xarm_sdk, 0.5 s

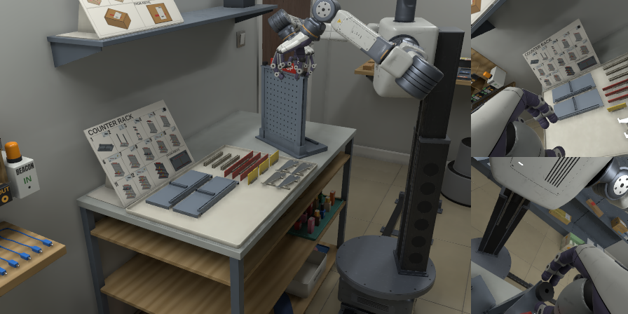R 419 34 370, 0 0 -100, -93 37 1, 30, tips 15 25 124, 23 69 125, 7 69 126, -10 40 66, -21 39 59. L 450 462 457, 0 0 -100, -100 7 0, 33, tips 15 -23 125, 24 -70 125, 6 -71 125, -10 -40 66, -21 -39 59. Base. Camera 364 1865 791, 17 -90 -40, -98 -18 -2
right.set_servo_cartesian([418.8, 33.9, 369.6, 179.7, 0.1, -111.5])
right.set_gripper_position(262)
right.move_thumb(15.1, 24.6, 123.9)
right.move_index(23.4, 69.1, 125.1)
right.move_middle(6.6, 69.3, 125.5)
right.move_ring(-10.1, 40.0, 66.0)
right.move_little(-21.2, 39.4, 59.2)
left.set_servo_cartesian([449.9, 461.7, 456.7, 179.9, 0.1, -94.2])
left.set_gripper_position(288)
left.move_thumb(14.6, -22.8, 124.5)
left.move_index(24.1, -70.0, 125.2)
left.move_middle(6.1, -70.5, 125.5)
left.move_ring(-9.7, -40.3, 66.1)
left.move_little(-21.5, -39.1, 59.4)
base.move(0.0, 0.0, 0.0)

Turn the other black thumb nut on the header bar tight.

right.set_servo_cartesian([418.8, 33.8, 369.8, 180.2, 0.0, -105.2])
right.move_thumb(14.9, 24.5, 123.9)
right.move_index(23.4, 69.2, 125.1)
right.move_middle(6.5, 69.3, 125.5)
right.move_ring(-10.2, 39.9, 66.0)
right.move_little(-20.9, 39.5, 59.3)
left.set_servo_cartesian([449.7, 461.2, 457.2, 179.9, 0.1, -94.2])
left.set_gripper_position(292)
left.move_thumb(14.8, -22.9, 124.5)
left.move_index(24.2, -70.1, 125.9)
left.move_middle(5.8, -70.2, 125.6)
left.move_ring(-10.4, -40.2, 65.7)
left.move_little(-20.9, -38.8, 59.5)
